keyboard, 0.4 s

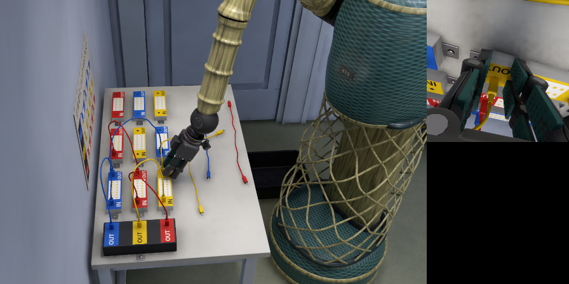R -88 1174 1137, -45 89 -5, 11 -1 -99, 26. Camera 1219, 3 68 74, 100 -4 0

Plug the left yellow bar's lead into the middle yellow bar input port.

> d28 r27 w12 i1 q1 l3 x1
